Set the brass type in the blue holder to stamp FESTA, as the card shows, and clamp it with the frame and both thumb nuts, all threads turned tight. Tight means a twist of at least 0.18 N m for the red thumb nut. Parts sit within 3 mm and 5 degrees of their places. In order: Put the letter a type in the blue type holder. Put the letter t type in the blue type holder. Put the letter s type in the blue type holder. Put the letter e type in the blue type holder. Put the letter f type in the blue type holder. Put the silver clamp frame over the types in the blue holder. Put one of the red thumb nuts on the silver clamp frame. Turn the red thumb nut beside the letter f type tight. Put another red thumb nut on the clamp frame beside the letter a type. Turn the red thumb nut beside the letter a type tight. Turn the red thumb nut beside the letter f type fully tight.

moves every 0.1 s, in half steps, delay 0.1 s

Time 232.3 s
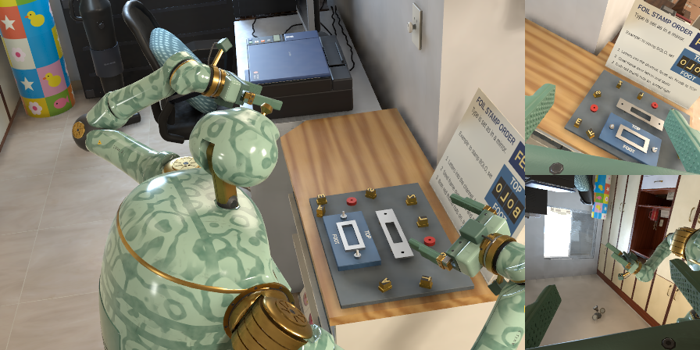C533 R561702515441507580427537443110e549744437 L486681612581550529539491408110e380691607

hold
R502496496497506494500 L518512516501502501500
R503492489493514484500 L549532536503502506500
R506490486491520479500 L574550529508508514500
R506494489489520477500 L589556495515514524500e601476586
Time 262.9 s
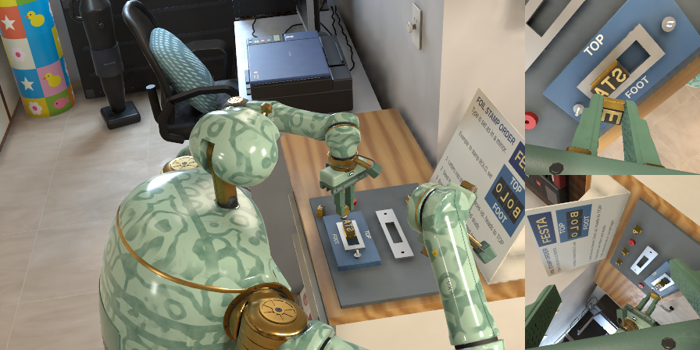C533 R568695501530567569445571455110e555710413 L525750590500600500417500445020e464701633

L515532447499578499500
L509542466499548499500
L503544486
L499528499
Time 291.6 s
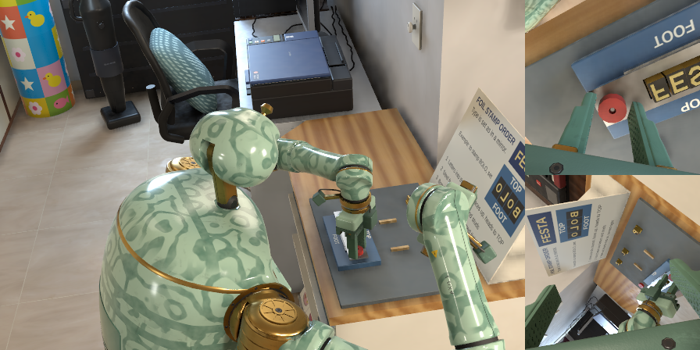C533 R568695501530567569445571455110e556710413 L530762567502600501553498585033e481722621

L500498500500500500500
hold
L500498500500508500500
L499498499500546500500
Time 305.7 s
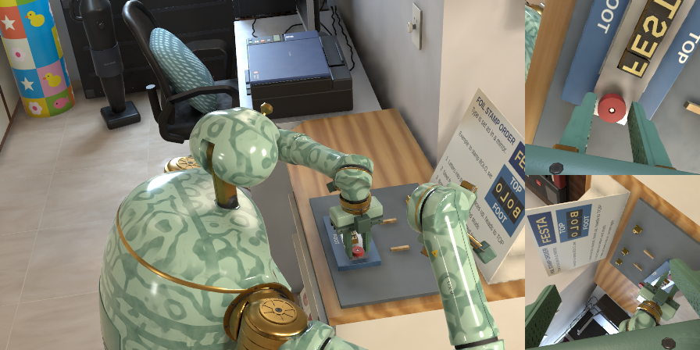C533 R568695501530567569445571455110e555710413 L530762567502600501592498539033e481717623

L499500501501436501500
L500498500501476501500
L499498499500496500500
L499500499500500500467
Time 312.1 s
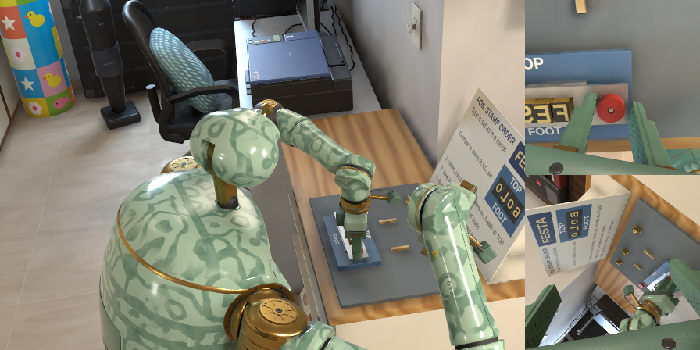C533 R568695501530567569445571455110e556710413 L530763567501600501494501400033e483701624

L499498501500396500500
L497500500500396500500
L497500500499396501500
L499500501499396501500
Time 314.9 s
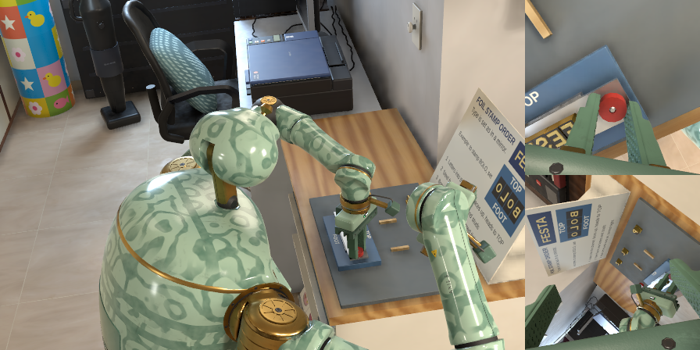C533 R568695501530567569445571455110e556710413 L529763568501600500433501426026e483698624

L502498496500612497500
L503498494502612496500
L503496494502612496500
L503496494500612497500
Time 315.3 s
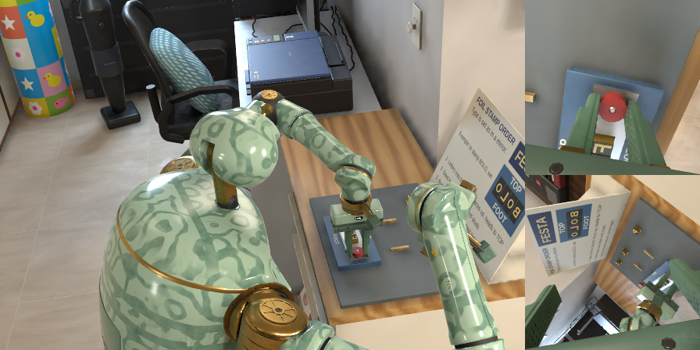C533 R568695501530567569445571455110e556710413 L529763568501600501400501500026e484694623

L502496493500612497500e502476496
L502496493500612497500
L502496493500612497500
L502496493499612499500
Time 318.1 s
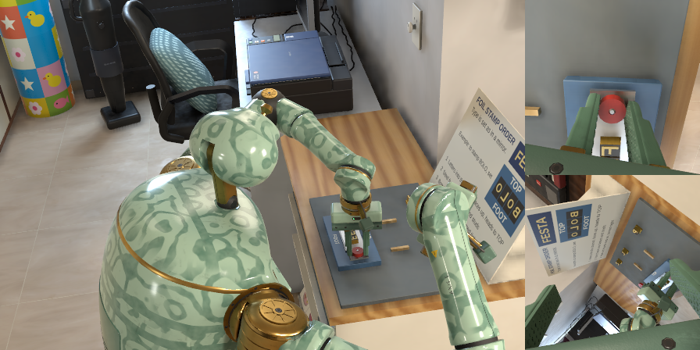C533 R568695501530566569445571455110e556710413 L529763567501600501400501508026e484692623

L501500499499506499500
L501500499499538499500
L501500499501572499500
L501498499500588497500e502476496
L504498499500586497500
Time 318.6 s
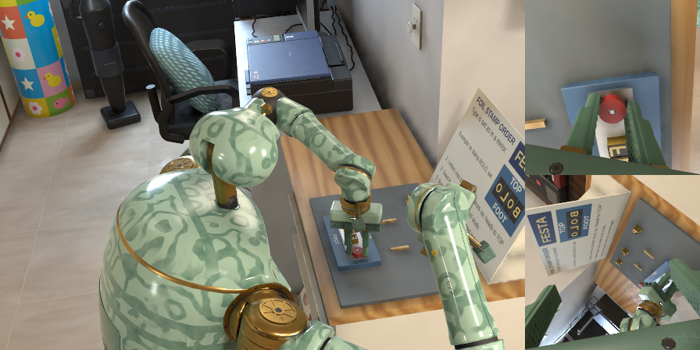C533 R568695501530566569445571455110e556710413 L529763567501600501406500534026e484691622

L504498499500556497500
hold
hold
hold
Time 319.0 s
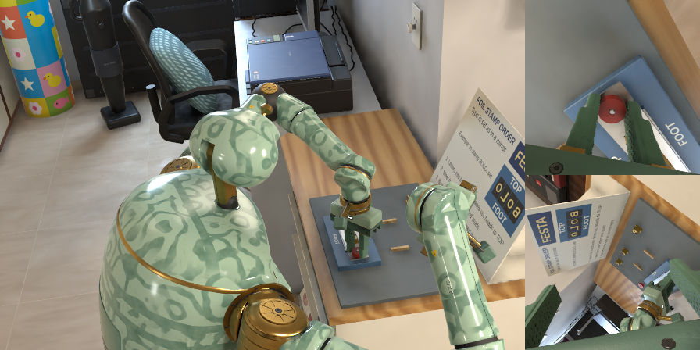C533 R567695501530567569445571455110e556710413 L529763568500600501427500568026e484688622

L504498499500502497510
L504498499500502497508
hold
L499500499
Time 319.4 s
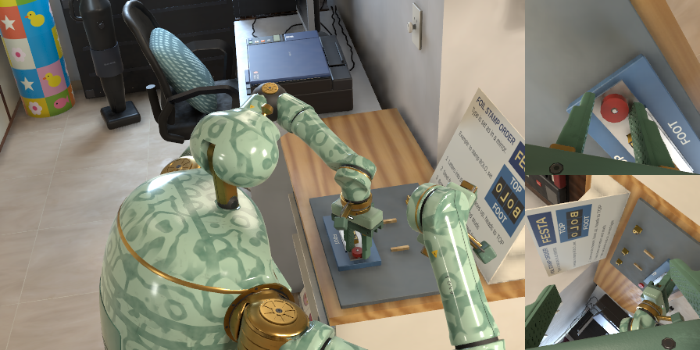C533 R568695501530567569445571455110e556710413 L530763567501600501427500569034e484688622

L500482500
L500452503500496500500
L500436517500478500500
L500444541500448500500
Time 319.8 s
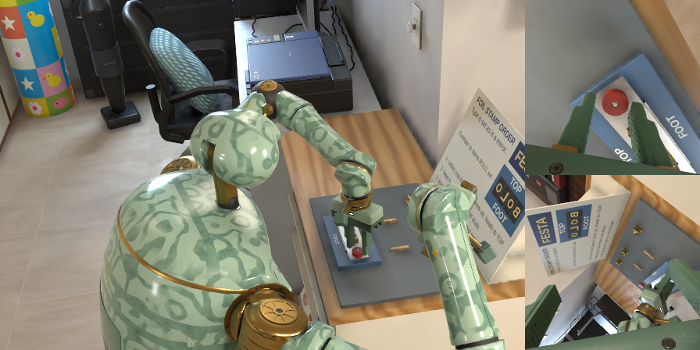C533 R568696501530567569445570455110e556710413 L530758568501600501427500568034e483686622

L500464558499424501500
L500484561499412501500
L501496559499410501500
L502500557499410501500
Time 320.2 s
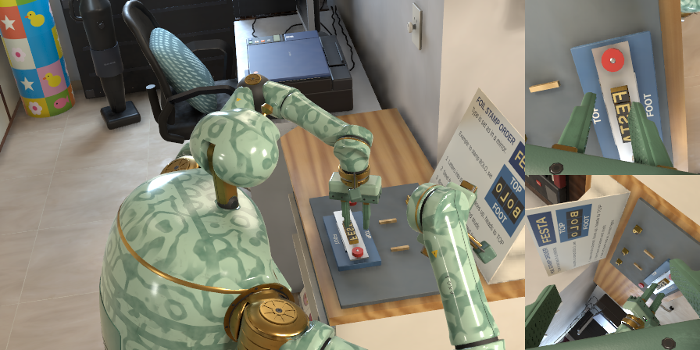C533 R568695501530566569445571455110e556710413 L530750578501600500403501524034e475684626

L500500558499410501503
L500500558501410501500
L500500558501410501503
L500500558500410500500
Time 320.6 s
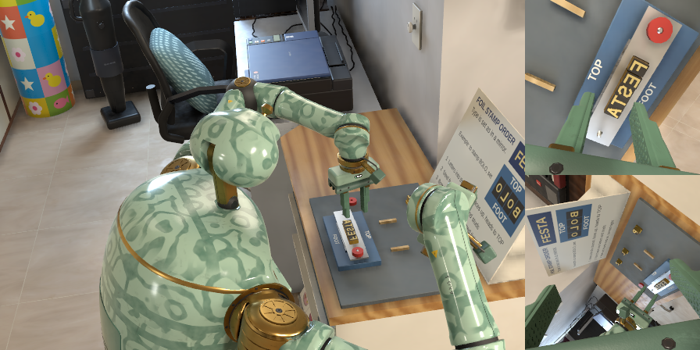C533 R568695501530566569445571455110e556710413 L531750591501600500410501457037e469687630

L501500559500410500500
L501500559500410503500
L502500557500410503500
L500500558500410500500e483504505
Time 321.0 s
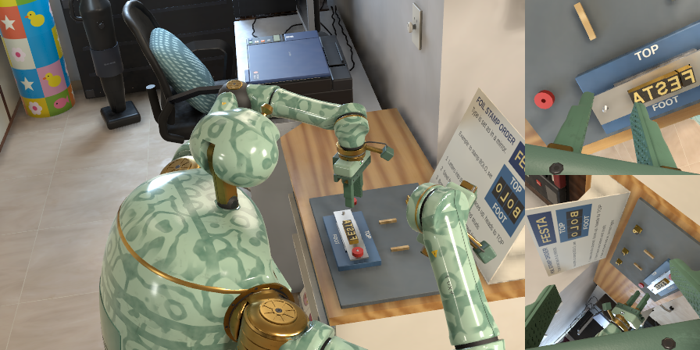C533 R568695501530566569445571455110e556710413 L531750603500600500456500410038e464690632

L500500558500410500503
L500498558501410501500
L500502558501410501500
L500506555501408501500
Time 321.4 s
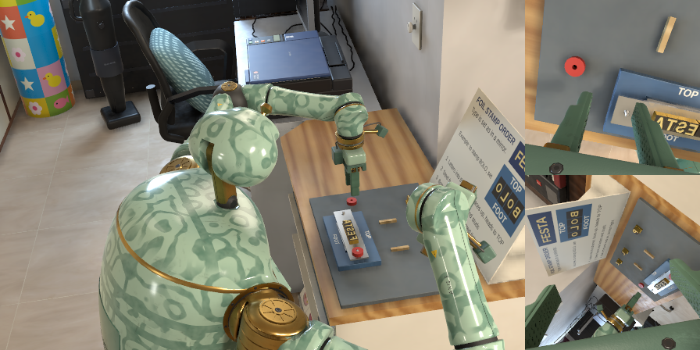C533 R568695501530566569445571455110e555710413 L532750616500600500522500403041e460691633

L499524548500414500500
L499550537500424500500
L499564523501446501500
L500558508501474501500
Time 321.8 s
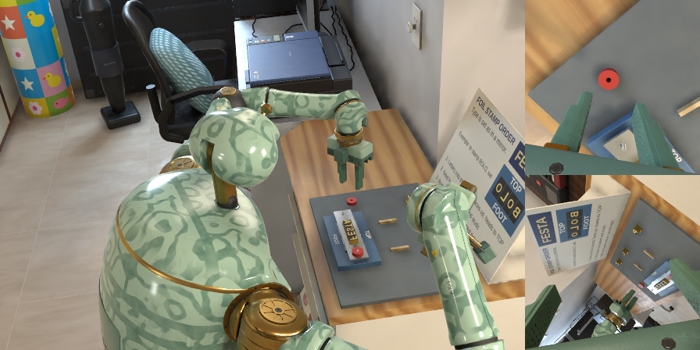C533 R568695501530566569445571455110e555710413 L532756626500600500576499435041e459696634

L499538501
hold
L499500499
hold
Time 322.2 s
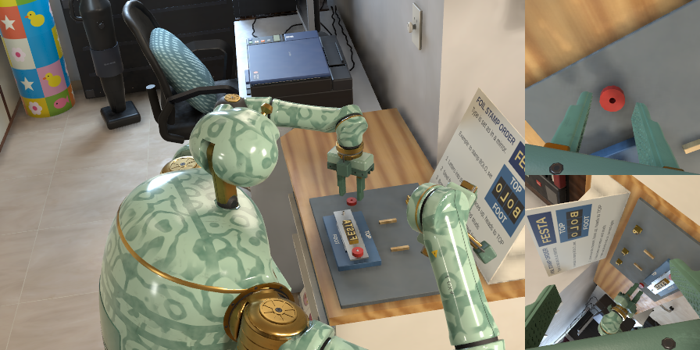C533 R568695501530567569445571455110e555710413 L532765627500600500583500444041e460700634

hold
L500506500
L500512500
L499516499
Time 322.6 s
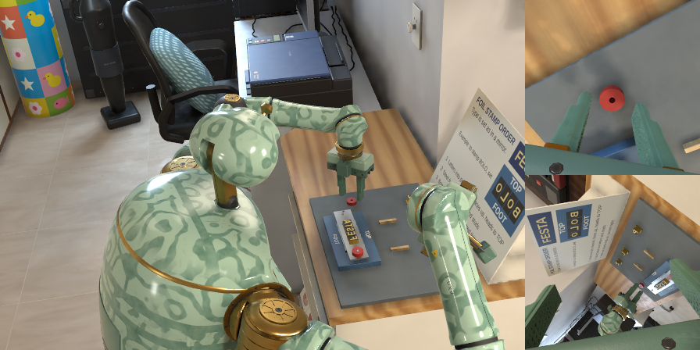C533 R568695501530567569445571455110e555710413 L533765627500600500583500444041e460700634

L499518499
L499514499
L499508501
L499504501
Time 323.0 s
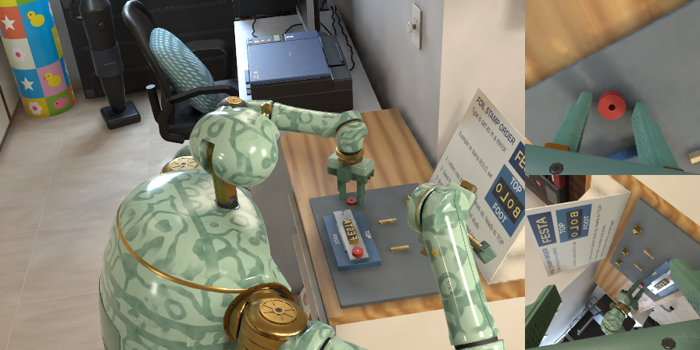C533 R568695501530567569445571455110e555710413 L533769627500600500583500444041e460702634

hold
hold
L499498499500500500460
hold
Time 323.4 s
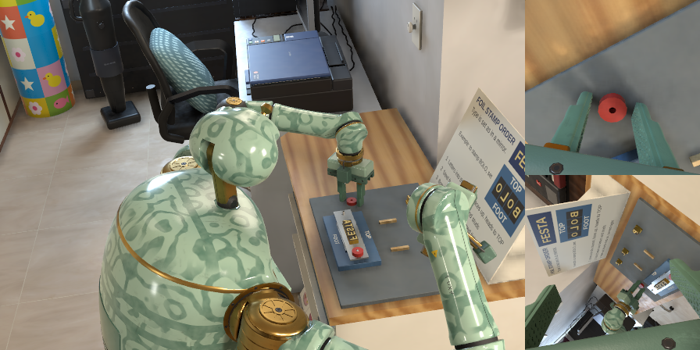C533 R568695501530567569445571455110e555710413 L533769627500600500583500444041e460702634

hold
hold
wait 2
L500470500500496500500
L500440500500486500500
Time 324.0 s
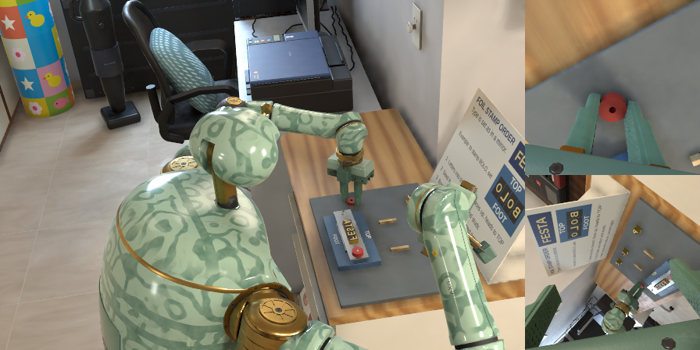C533 R568695501530567569445571455110e555710413 L532769627500600500583500444026e460702634

R499498499 L499434496500456500500
L497446491500428500500
L496458484499414501500
L492466477499412501500e493488501
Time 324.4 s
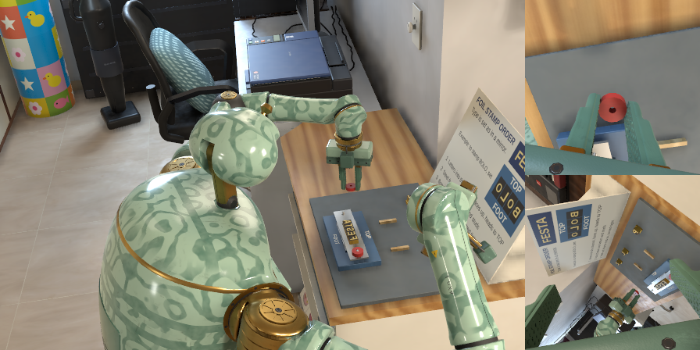C533 R568695501530567569445571455110e555710413 L532756626500600500598500480026e459698634

L489478469499412501500
L487486463500412503500
L487494460500412503500
L487498460499412501500
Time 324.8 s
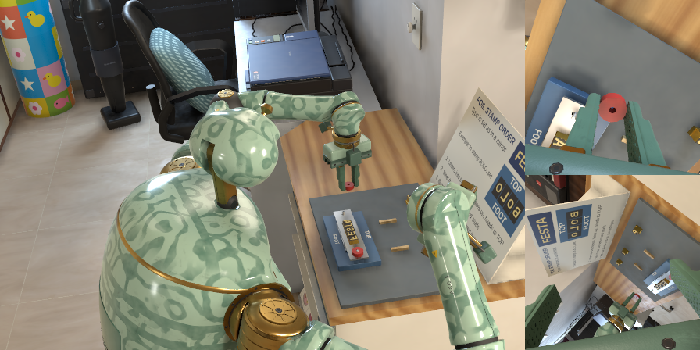C533 R568695501530567569445570455110e556710413 L530752619500600500590500544026e458697634

L487498460499412501500
L485500459499410501500
L485504459500410500500
L487512463500416500500
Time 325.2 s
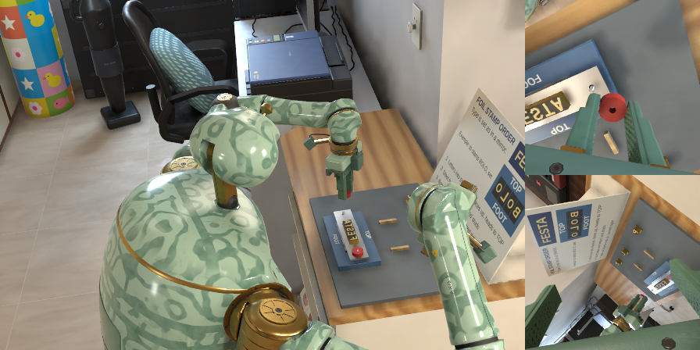C533 R568695501530567569445571455110e556710413 L527752611500600500544500590026e457700635

L491526473499442501500
L495534486499470501500
L497524494500488500500
hold
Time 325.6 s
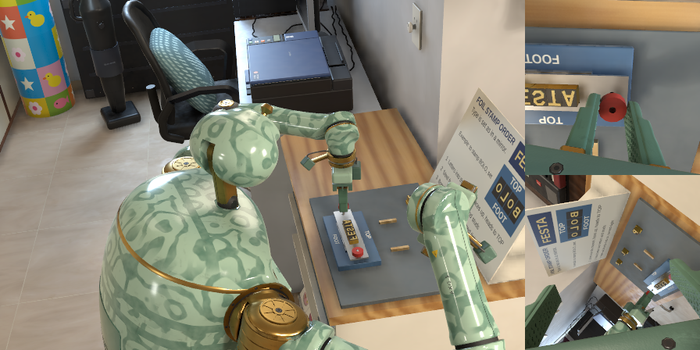C533 R568695501530567569445570455110e556710413 L525758606500600500508500600026e457704634

hold
hold
L499504501
L499508501501500499500
L499508499
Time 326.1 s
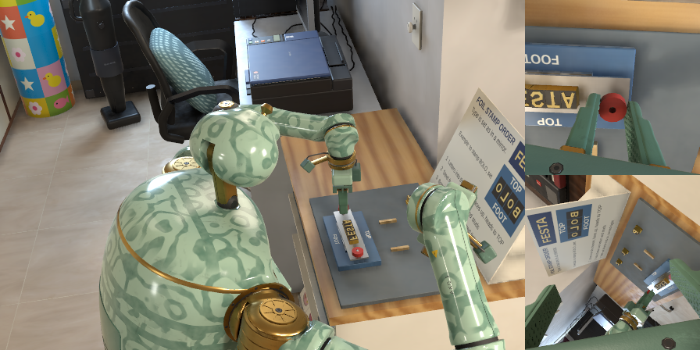C533 R568695501530567569445571455110e556710413 L525759606500600500508500600026e457705634

L499508499
L500506500
L500506500
L499506499
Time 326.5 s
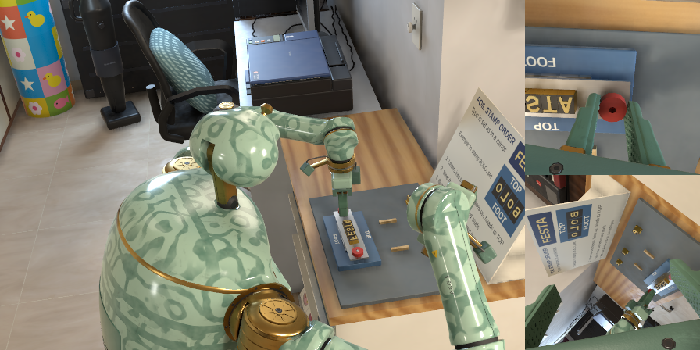C533 R568695501530567569445571455110e556710413 L525761606501600500508499600026e457706634

L499504499
hold
hold
L500500500501546501500
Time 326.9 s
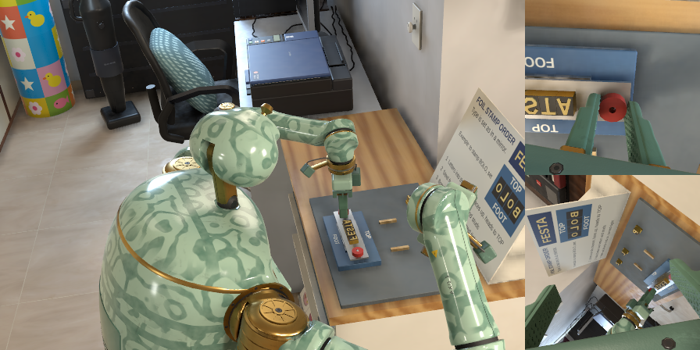C533 R568695501530567569445571455110e556710413 L525762606501600501508499600026e457706634

L500500500501592501500e503482500
L500500500500610500500
L500500500500612500500
L500500500501612499500
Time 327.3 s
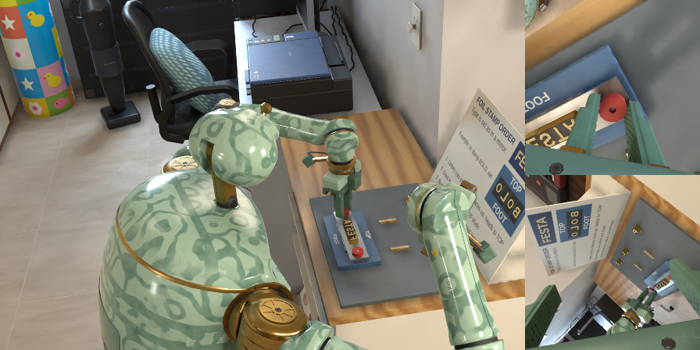C533 R568695501530566569445571455110e555710413 L525762606500600501566499575026e457703634

L500500500501612499500
L500500500501612499500
L501500499501612499500e503482500
L501500499501612499500
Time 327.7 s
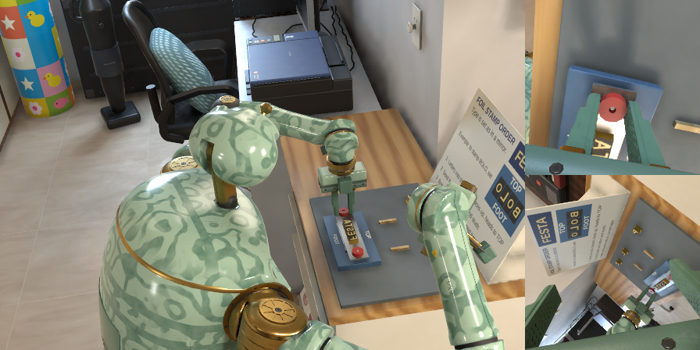C533 R568695501530566569445571455110e555710413 L525762606500600501600500501026e458701634

L501500499499612499500
L501500499499612499500
L501500499500612497500
L501500499500612497500
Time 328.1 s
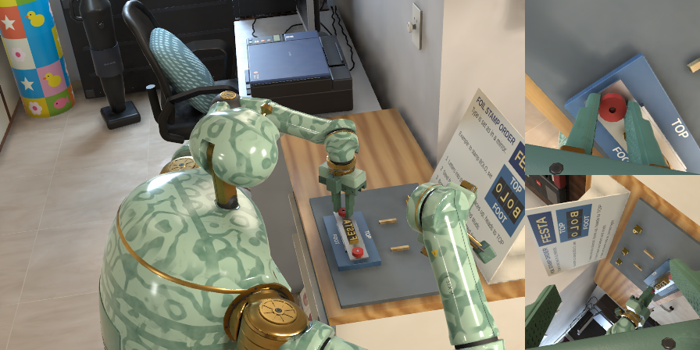C533 R568695501530566569445571455110e556710413 L525762606500600501568501427026e458698634

L501500499500612497500e503480497
L501500499500612497500
L503500497500614497500
L503500497500614500500
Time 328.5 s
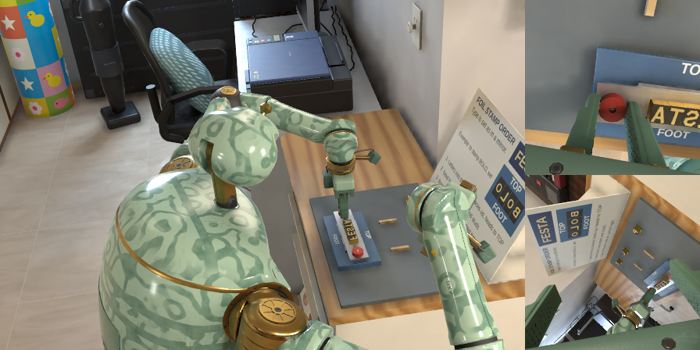C533 R568695501530566569445571455110e555710413 L525762606500600501492501400026e458694634

L502500496500612500500
L502500496500612497500
L502500496500612497500
L502500496500612497500
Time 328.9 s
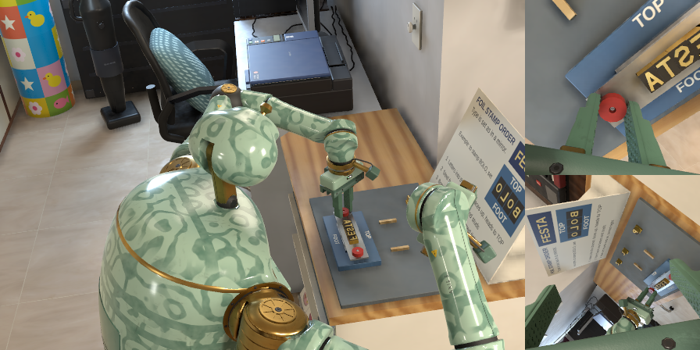C533 R568695501530567569445571455110e555710413 L525762606500600501420501439026e459693634

L502500496500614497500
L502500496500614497500e503484497
L502500496500612497500
L502500496501612499500
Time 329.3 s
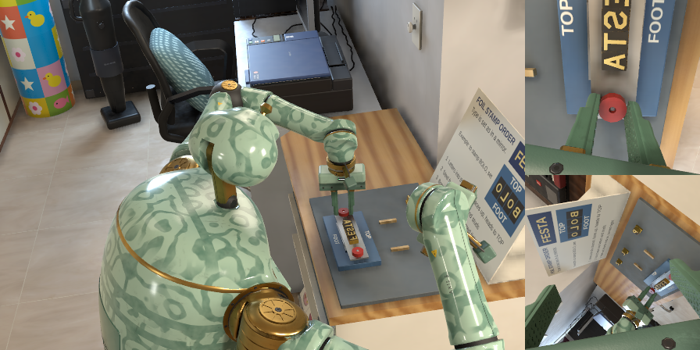C533 R568695501530567569445571455110e555710413 L525762606500600501402500519026e459690633

L503500494501612499500
L503500494499612499500
L503500494499606499500
L502500496499568499500
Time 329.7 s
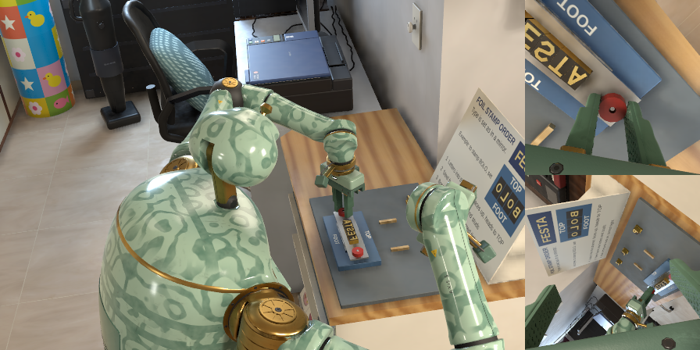C533 R568695501530567569445571455110e556710413 L525762606500600501447499585026e460688633

hold
hold
L503500494499500499500
L503500494499500499510
L503500494499500499507
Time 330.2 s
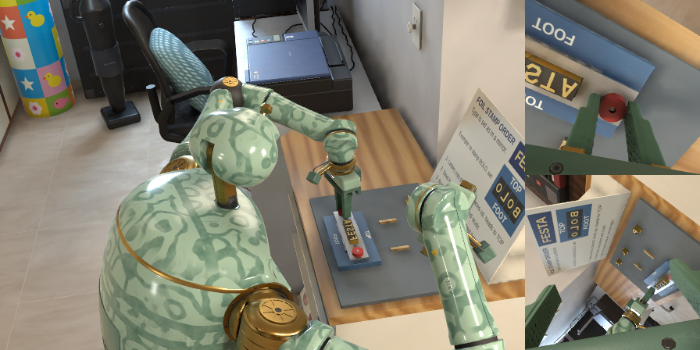C533 R568695501530567569445571455110e556710413 L525762606500600501465499594026e460687633

hold
hold
L499498499500492500500
L499498499500456500500
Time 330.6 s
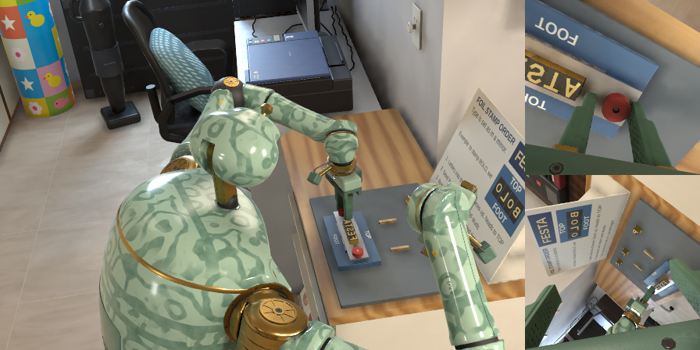C533 R568695501530567569445571455110e556710413 L525762606501600501466499594033e460687633

L499498499500418500500
L497498500499398501500e499506501
L499498501499394501500
L500498500500394500500
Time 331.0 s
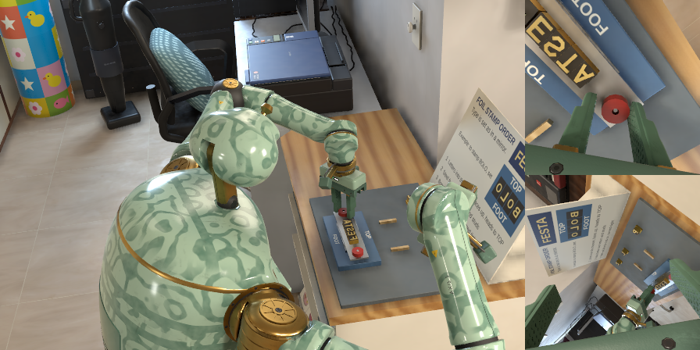C533 R568695501530567569445571455110e555710413 L525762606500600501424500565033e460689633

L500500500500396500500
L499500499499396499500
L497498500499394499500
L497498500500394500500e500502500
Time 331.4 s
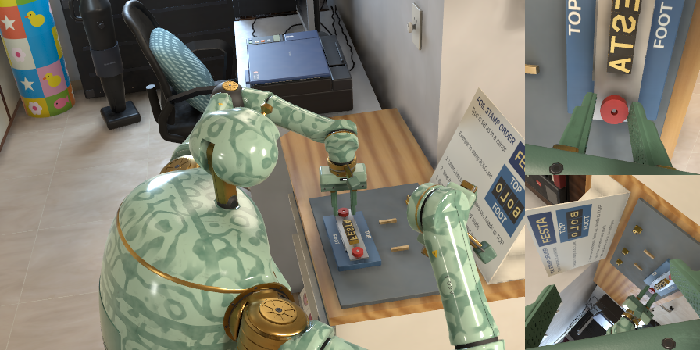C533 R568695501530567569445571455110e555710413 L525762606501600501400501493033e459691633

L499500501499396501500
L500500500499396501500
L499500501500394500500
L500498500500394500500
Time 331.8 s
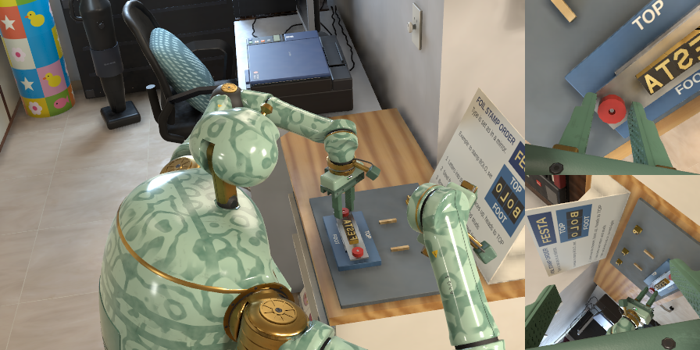C533 R568695501530567569445571455110e555710413 L525762606500600500435501424033e459693634

L499498499500396500500
L500498500500396500500
L499500499500396500500
L497500500500394500500
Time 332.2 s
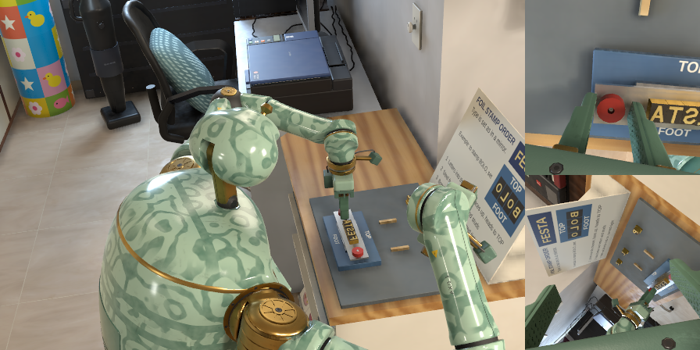C533 R568695501530567569445571455110e555710413 L525762606501600501507501400033e458695634

L499498501500394500500
L499500501499396501500e500506500
L499500499499396501500
L499498499500394500500
